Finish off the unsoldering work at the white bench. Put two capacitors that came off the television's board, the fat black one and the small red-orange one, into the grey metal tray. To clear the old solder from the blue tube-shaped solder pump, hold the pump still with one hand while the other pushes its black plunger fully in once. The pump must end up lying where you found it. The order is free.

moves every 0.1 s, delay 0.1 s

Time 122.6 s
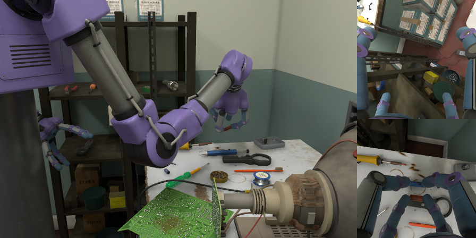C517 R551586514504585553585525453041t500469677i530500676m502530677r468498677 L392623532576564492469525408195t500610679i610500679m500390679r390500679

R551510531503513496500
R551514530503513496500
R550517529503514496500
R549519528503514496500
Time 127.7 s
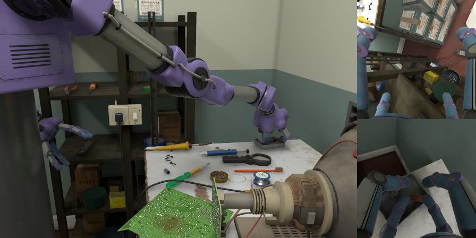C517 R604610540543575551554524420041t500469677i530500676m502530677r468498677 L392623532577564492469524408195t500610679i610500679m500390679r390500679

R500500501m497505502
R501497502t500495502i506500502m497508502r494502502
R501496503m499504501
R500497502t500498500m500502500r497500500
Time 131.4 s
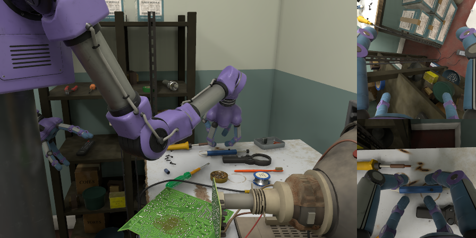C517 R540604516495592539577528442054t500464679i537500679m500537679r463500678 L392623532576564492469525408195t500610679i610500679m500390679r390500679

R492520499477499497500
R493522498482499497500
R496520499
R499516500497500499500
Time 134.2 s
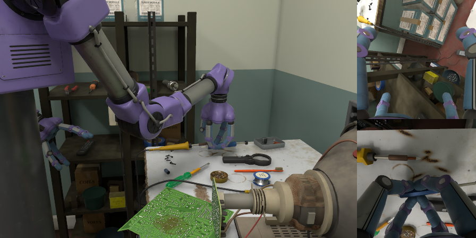C517 R537610515499600507578505438017t500481676i514492673m495518675r483508674 L392623532577564491469524408195t500610679i610500679m500390679r390500679

Rt499522485i479524485r524475483 Lt500499500
Rt499522485i479525485r524474483 Lt500482507i491499504m500509504r509500504
Lt500443513i469498511m500531511r531499511
Rt499522485i479526485m513472481 Lt500408504i443496512m499557512r557497512
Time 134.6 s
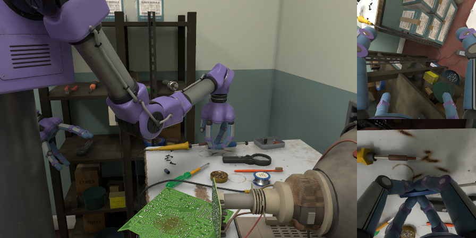C517 R537610515499600507578505438017t500481676i514492673m495518675r482508674 L392623532577564491469524408195t500606680i608500679m500392679r392500679

Rt499522485 Lt500388477i434496507m499568506r568497506
Rt499523485 Lt500416468i453497502m499547502r547498502
Rt498523484m514472480 Lt500455475i476498499m500523499r523499499
Rt498523484 Lt500486490
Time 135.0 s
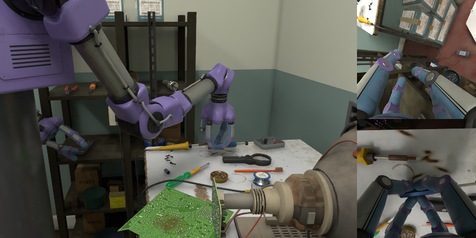C517 R537610515499600507578505438017t500481676i515492673m495518675r482508674 L392623532577564492469525408011t500487671i545495691m499456691r456497691

Rt498523484 Lt500500501i494500497m500505497r505500497
Rt498523485m515472480 Lt500509507i491503484m500515483r510501484
Rt498523485 Lt500518512i492504462m501507461r507503462
Rt498523485m516472480 Lt500525516i502505450m501501450r498503450
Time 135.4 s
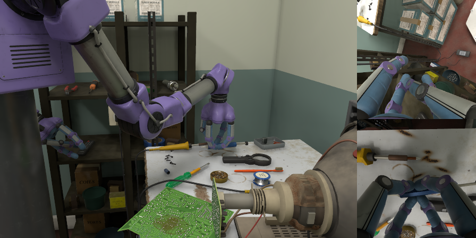C517 R537610515499600507578505438017t500481676i515492673m495518675r482508674 L392623532577564491469524408000t500476664i531495686m499469686r469497686

Rt498523484 Lt500521513m501498458r495502460
Rt498523484 Lt500515509m501506469r492501478
Rt498523484m517472479 Lt500505502i506500496m500495494r495500493
Rt498523484 Li503500496m500496496r496500497
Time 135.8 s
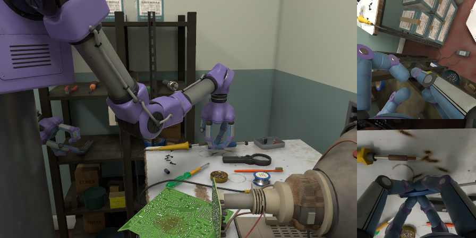C517 R537610515499600507578505438017t500481676i515492673m496518675r483508674 L392623532577564491469524408006t500496676i532500637m500469635r469500634

R500499500t498523484 Li502500495
R498493501502497500500t498523484m518472479 L501499499i501500496
R494485503504493500500t498523484 L502498497500500501500r499500500
R486477504507486499500t498523484 L505496494499500502500
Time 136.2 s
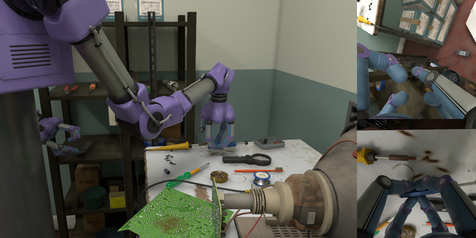C517 R537609515499600508579506439017t500481676i515492673m496518675r483508674 L392623532577564491469524408014t500500678i534500632m500466633r466500632

R479472506510479499500t497523484 L508493492499499503500
R475471504512475498500t497523484i478526484m519471479 L511490491499499503500
R474473502513473498500t497523484 L512488490498499503500
R471476499513472497500t497523484r523474483 L513487490497499502500
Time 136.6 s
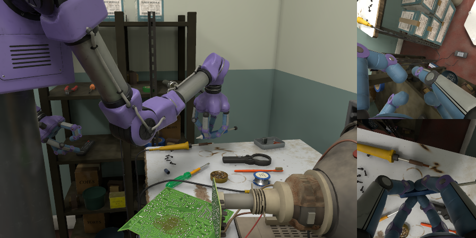C517 R528596517497597523594511468017t500481676i515492673m496518675r483508674 L396620529574567491469522407014t500500678i534500632m500466632r466500632

R470479498513472496500t497523483 L514486490497500502500
R470482495513472496500t497523483m520471478 L515485490497500503500
R470484493513473495500t497523483 L516484490496500503500
R469487491513473494500t497523484 L516483490495500503500
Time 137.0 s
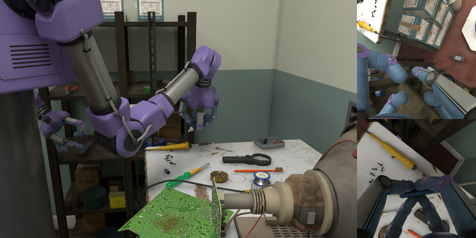C517 R517588517492592537600507505017t500481676i515492673m496518675r483508674 L401614525572569489470517406014t500500678i534500632m500466632r466500632

R468490490512473494500t497523484 L515482491495500503500
R468493489512472493500t497524484m521471478 L515481492494500504500
R468496488513472493500t497524484 L514481492494500504500
R468500487513473493500t497524484 L513480493494500505500
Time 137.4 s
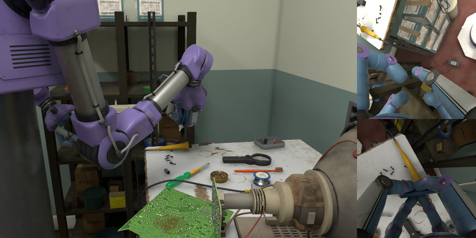C517 R503583513484586549590492543017t500481676i515492673m496518675r483508674 L407607521568571484469509405014t500500678i534500632m500466632r466500632

R468504486512473492500t497524484 L513479493494500505500
R468508486512473492500t497524483 L513479494494500504500
R468512486512472493500t497524483 L512479494494499504500
R470516486511472493500t497524483 L513477494494499503500
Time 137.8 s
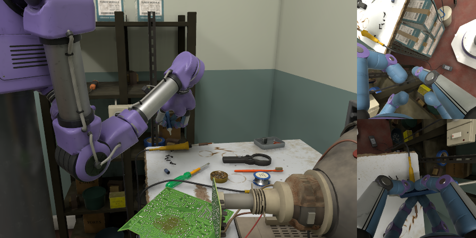C517 R489584508474579556565472571017t500481676i515492673m497518675r483508674 L412598517564574479470499405014t500500678i534500632m500466632r466500632

R472519486511472493500t497524483 L514476494493499503500
R473519487511472493500t496524483 L515474493492500502500
R476518488511473493500t496524483 L516473492492499501500
R478515490512474493500t496524483 L517472492492499500500
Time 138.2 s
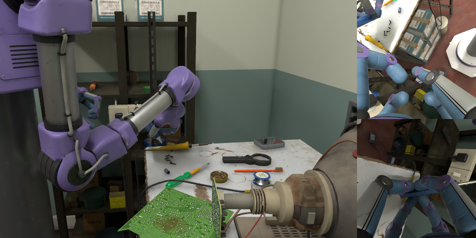C517 R475592501459573554523451584017t500481676i515492673m497518675r483508674 L419587514561574471472487405014t500500678i534500632m500466632r466500632

R482511491511475493500t496524483 L518471491491499499500
R488506494509480495500t496524483 L519471490490498499500
R492502497506487497500t496525483 L519473490491498498500
Rt496525482 L519475490492499497500
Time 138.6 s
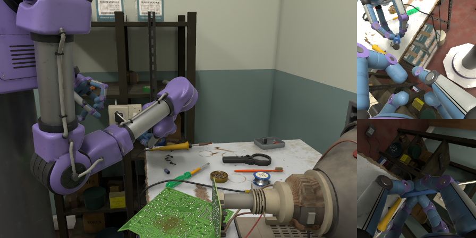C517 R468595498448570550492438578017t500481676i515492673m497518675r483508674 L426575510563569464475475407014t500500678i534500632m500466632r466500632

R499500500500498500500t496525482 L517479491492499497500
Rt496525482 L513487494494499498500
Rt496525482 L508495496497500498500
Rt496525482 L503499498
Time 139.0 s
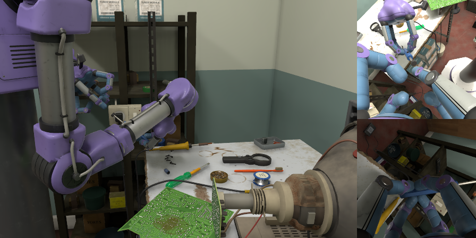C517 R467595498447570549489437577017t500481676i515492673m497518675r483508674 L432567506566564459475467409014t500500678i534500632m500466632r466500632

R500500500t496525482
Rt496525482
Rt496525482
Rt496525482
Rt496525482 L501501500
Rt496525482 L502502499
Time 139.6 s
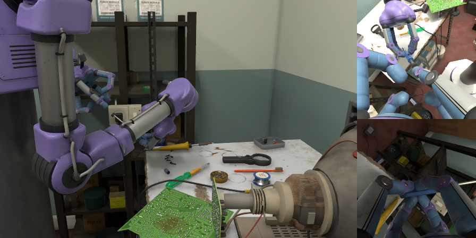C517 R467595498447570549489438577017t500481676i515492673m497518675r483508674 L433567506566562458474467409014t500500678i534500632m500466632r466500632

Rt496525482 L504505497
Rt496525482 L506508494
Rt496525482 L509511494
Rt496525482 L511512495
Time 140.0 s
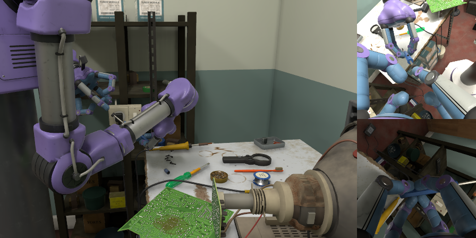C517 R467595498447570549489438577017t500481676i515492673m497518675r483508674 L435569505566562458474467409014t500500678i534500632m500466632r466500632

Rt496525482 L513512497
R499499500t496525482 L514512498
R498498500t496525482 L514512499
Rt496525482 L514512498
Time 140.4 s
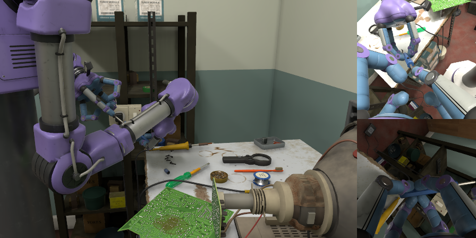C517 R467596498447570548489438578017t500481676i515492673m497518675r483508674 L441574503566562458474467409014t500499678i534500632m500466632r466500632

R497497501t496525482 L514512498t500501501
Rt496525482 L513511499
R497497501t496525482 L510510500
Rt496525482 L507507499t500502501
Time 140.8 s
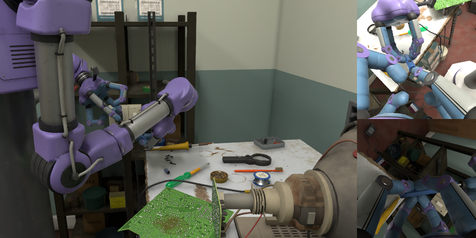C517 R467595498447570548489438578017t500481676i515492673m496518675r483508674 L445578502566562458474467409014t500499678i534500632m500466632r466500632

Rt496525482 L505505499
Rt496525482
Rt496525482 L503503500t500503501
Rt496525482
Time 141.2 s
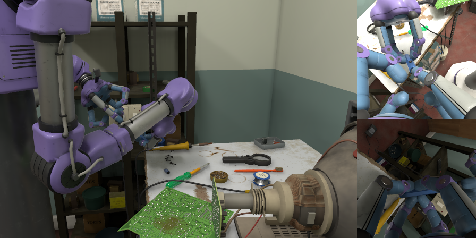C517 R467596498448570548489438578017t500481676i514492673m496518675r483508674 L446579502566562458474467409014t500499678i534500632m500466632r466500632

Rt496525482 Lt500503502
Rt496525482
Rt496525482 L499499501
Rt496525482 L493494503
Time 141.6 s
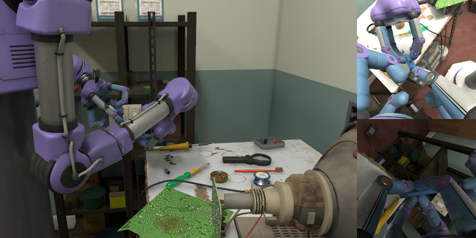C517 R467596498448570548489438578017t500481676i514492673m496518675r483508674 L446579502566562458474467409014t500499679i534500632m500466632r466500632

Rt496525482 L486487505t500503501
Rt496525482 L480481506t500503501
R500500500500501501500t496525482 L477479506t500499499
R502500500499503501500t496525482 L477482506500500500500t500498499
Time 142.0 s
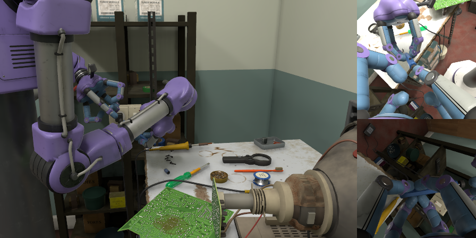C517 R467595498447570549489438577017t500481676i515492673m497518675r483508674 L441574504566563459474467409017t500503680i534500632m500466632r466500632

R504500501498505502500t496525482 L479485506501500500500
R508499502495509504500t496525482 L478498508503501501500
R514498503492516506500t496525482 L475518511508502503500
R519495505490522507500t496525482 L477527512510502504500
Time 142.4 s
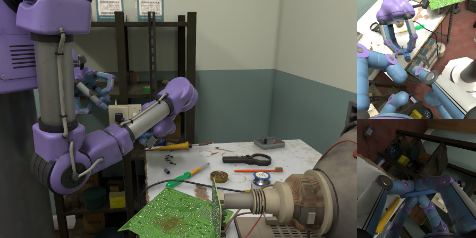C517 R469595499449570550501442581017t500481676i515492673m497518675r483508674 L430570508564566461474470408015t500501679i534500632m500466632r466500632

R522492507489525508500t496525482m520471477 L483522508508501502500
R524489510488526508500t496525482 L491513505504501501500
R525486511489526508500t496525482
R526486512489527508500t496525482
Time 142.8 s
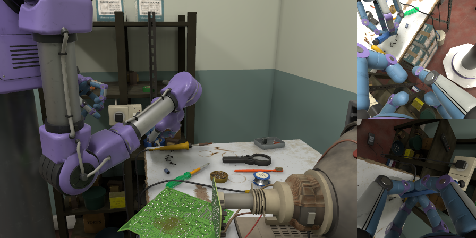C517 R478592502458573555532456584017t500481676i515492673m497518675r483508674 L424578511562571466473478406015t500501679i534500632m500466632r466500632

R527486512489527508500t496525482
R527488513489527508500t496525482
R527491513489526508500t496525482
R527495512489526508500t496525482
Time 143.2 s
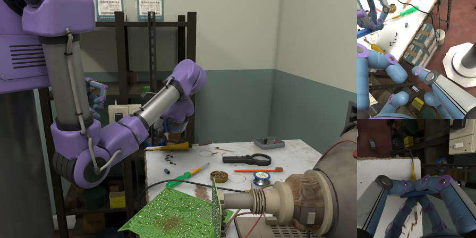C517 R491586507472578556571477567017t500481676i515492673m497518675r483508674 L424578511561571466473478406015t500501679i534500632m500466632r466500632

R527498512488526508500t496525482
R527500512488526507500t496525482
R527503512488526507500t496525482
R527506511488527507500t496525482
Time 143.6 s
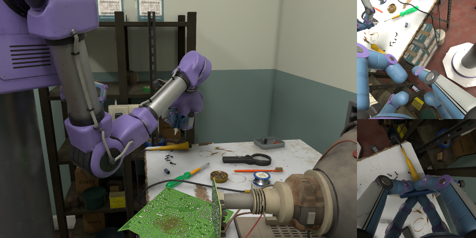C517 R503586512483585550593496538017t500481676i515492673m497518675r483508674 L424578511561571466473478406015t500501679i534500632m500466632r466500632

R527508510488527507500t496525482
R526511509488527506500t496525482
R526513508488526506500t496525482
R526515507488526505500t496525482
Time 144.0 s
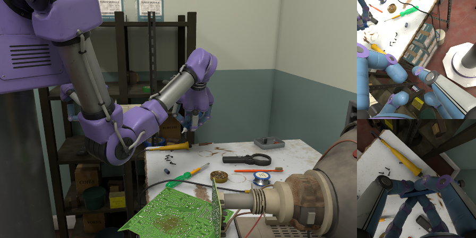C517 R513589516490591541599509504017t500481676i515492673m497518675r483508674 L424578511561571466473478406015t500501679i534500632m500466632r466500632

R527517505488527504500t496525482r522474484
R526519503488527504500t496525482
R526521501488527503500t496525482
R526524499488527502500t496525482
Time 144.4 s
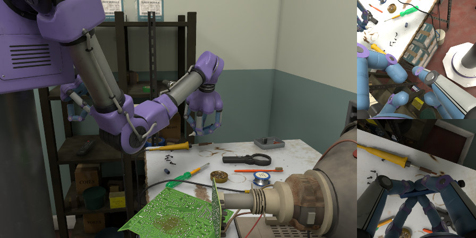C517 R524596517495596527592515464017t500481676i515492673m497518675r483508674 L424578511561571466473478406015t500501679i534500632m500466632r466500632

R525527497488527501500t496525482
R521529495489523501500t496525482
R514529495492516500500t496525482
R508526496496509499500t496525482
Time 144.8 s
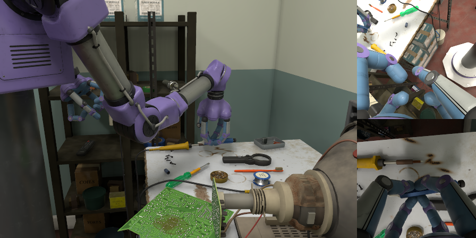C517 R535607516499599510571508430017t500481676i515492673m497518675r483508674 L424578511561571466473478406015t500501679i534500632m500466632r466500632

R503520498t496525482
R500513499t496525482
R499507500t496525482
R499504500t498513492i487510492m511484490r514490492
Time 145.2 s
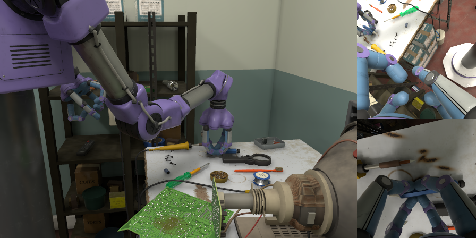C517 R537616515500600507565505425017t500481676i515492673m497518675r483508674 L424578511561571466473478406015t500501679i534500632m500466632r466500632

R500502500t500501500i499500500m500499500r501500500
Rt500498500i502500500m500502500r498500500
Rt500496500i504501500m500504500r496499500
Rt500491500i512504502m502509501r490496501
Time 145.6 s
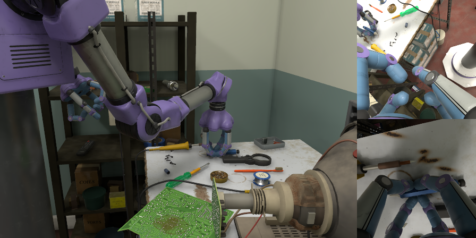C517 R537617515500600507566505425020t500480677i515490674m496520676r482510674 L424578511561571466473478406015t500501679i534500632m500466632r466500632

Rt500488501i517505504m503513502r486495503
Rt500490502i518509505m503511503r484492505
Ri509506503r493494503
R500500500t500499501m502505502r497496502
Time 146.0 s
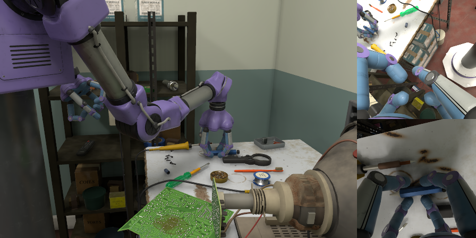C517 R537617515500600507566505425042t500468677i531496677m498530677r469504677 L424578511561571466473478406015t500501679i534500632m500466632r466500632

Ri499501501m501504502r499497502
Rm501504502r498497502
Rm501504502
hold
hold
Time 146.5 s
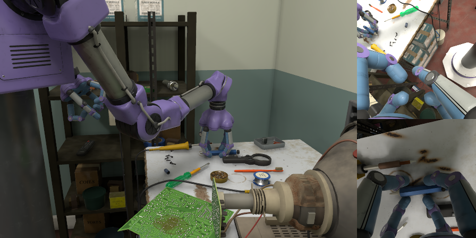C517 R537616515500600507566505425047t500467678i533500679m500533678r467500679 L424578511561571466473478406015t500501679i534500632m500466632r466500632

R500500500m501504502
R500497500
R500488500r498499501
R500478501502500500500t500494501i506500500m500506500r494501500
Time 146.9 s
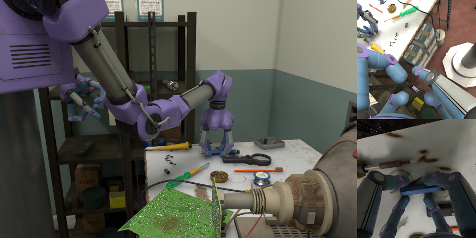C517 R537616515500600507566505425050t500467678i533500679m501536680r466499679 L424578511561571466473478406015t500501679i534500632m500466632r466500632

R503464506507501499500t500482501i518500500m499515499r483501500
R506454509514501497500t500471500i529500500m499526499r472501499
R506447510520501497500t500475499i526500500m499523499r475501499
R502448508523500497500
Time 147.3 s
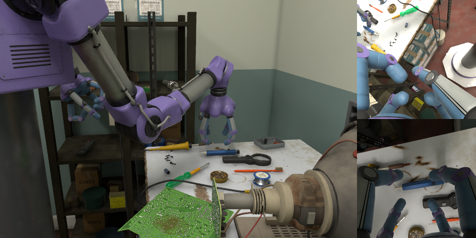C517 R539599518504598521565514426090t500444679i554500679m500554680r446500679 L424578511561571466473478406015t500501679i534500632m500466632r466500632

R499458503525499498500t500495500
R496476497523497500500r498500500
R499504491512497503500m500501500
R503525491501498504500
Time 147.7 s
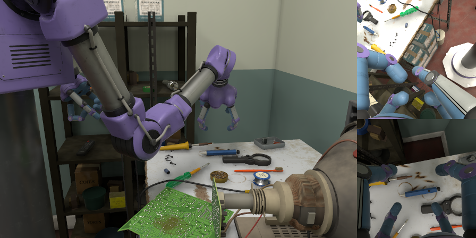C517 R538584519505586551567535435109t500435679i565500679m500564679r435500679 L424578511561571466473478406015t500501679i534500632m500466632r466500632

R503519496496499502500
R501500499496499500500
R500492501
hold
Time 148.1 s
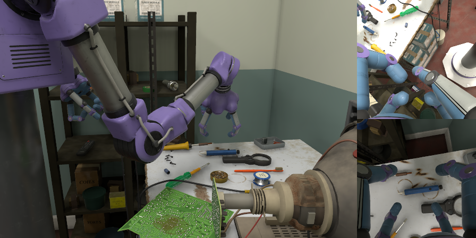C517 R539589518502588547568533434109t500435679i565500679m500564679r435500679 L424578511561571466473478406015t500501679i534500632m500466632r466500632

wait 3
Li500500501r500500501
Lt500516506i504500513m500496513r496500513
Lt500546512i524500537m500476537r476500537
Lt500583507i555500545m500445545r445500545
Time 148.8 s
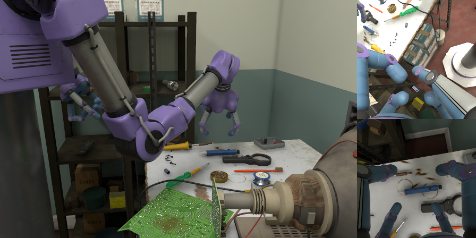C517 R539589518502588547568533434109t500435679i565500679m500564679r435500679 L424578511561571466473478406026t500509683i536500640m500464640r464500640

Lt500583497i568500531m500431531r432500531
Lt500563489i551500511
Lt500531490
Lt500513494i508500498m500492498r491500498
